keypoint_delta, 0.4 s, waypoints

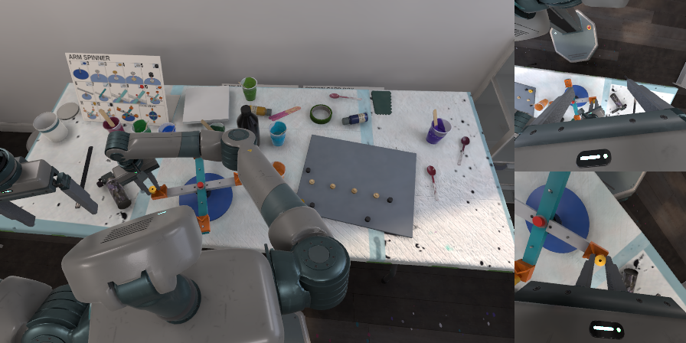R -440 969 523, 0 100 0, -85 0 -52, 25. L -474 614 277, 0 100 0, -98 0 -18, 128. Base. Camera 1098, -6 86 51, 100 7 0

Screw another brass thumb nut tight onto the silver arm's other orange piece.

R500499500481500483521500516 L500500500500500500500500500 B500500501
